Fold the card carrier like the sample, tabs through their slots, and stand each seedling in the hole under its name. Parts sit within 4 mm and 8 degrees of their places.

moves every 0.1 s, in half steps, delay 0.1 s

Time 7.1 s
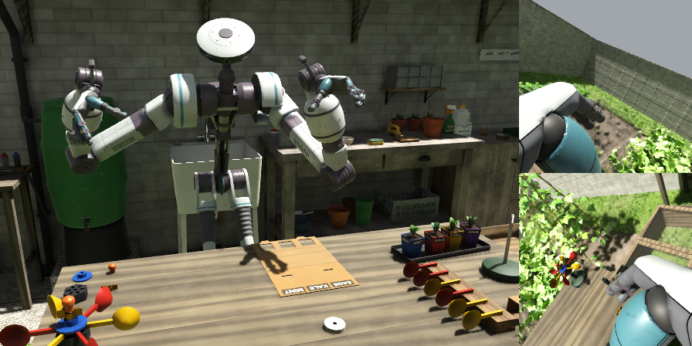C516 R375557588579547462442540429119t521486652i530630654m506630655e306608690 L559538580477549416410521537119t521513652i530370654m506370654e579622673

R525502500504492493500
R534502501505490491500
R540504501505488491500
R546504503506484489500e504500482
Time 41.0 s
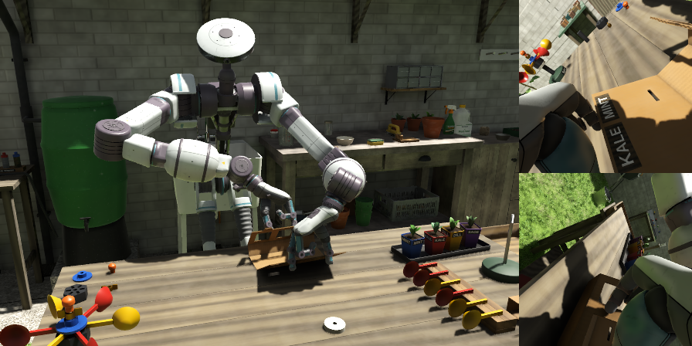C516 R520647586519583448594499534038t522518653i522597655m508554593e378566597 L539649535508597478594500535067t520502653i521383654m509446593e578610661

R514518460511500504500 L495482515491500497500
R512518470511502504500 L495488513491500497500
R504514489508514503500t498501500 L497494508
R501506504504528499500 Li501501500
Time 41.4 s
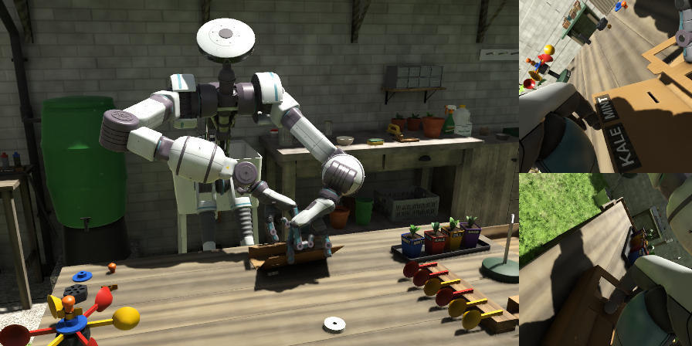C516 R522650579515588455595499531037t522518653i522597655m508554593e384562595 L538645537510595471594500535068t521502653i521381655m509446593e581612665

R496506511503536497500
R498504512502536494500t501500500i499500500
R501506511503536492500 L500502500t502499500
R501506511505536491500 Li501501500
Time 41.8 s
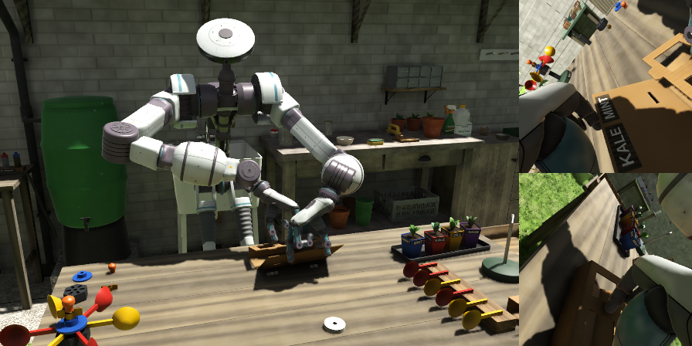C516 R522651581507589456600496507037t521519653i521598655m508554593e381577598 L538645537510595471594501535068t521502653i521382655m509446593e581612665

R501506509506536489500e499556515
R501506509505534487500e500554517
R501508509503532484500e497558520 Lt502500500
R501508509501530484500
